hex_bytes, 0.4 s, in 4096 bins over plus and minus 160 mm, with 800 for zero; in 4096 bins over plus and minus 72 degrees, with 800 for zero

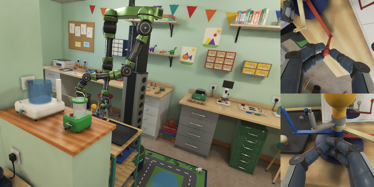R -306 649 1378, -31 36 -88, -94 0 33, 0, tips 0 -5 144, 12 4 146, -12 3 144. L -468 557 1407, 9 99 13, -90 14 -41, 9, tips 0 13 145, 12 -13 147, -12 -12 147. Base. Camera 1443, 3 29 96, 99 -11 0

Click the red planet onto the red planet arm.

800800800800800800FED8008008008008008008008008007FF80380D800800800FFF8007E47EE8008227EE8008197F8800800800
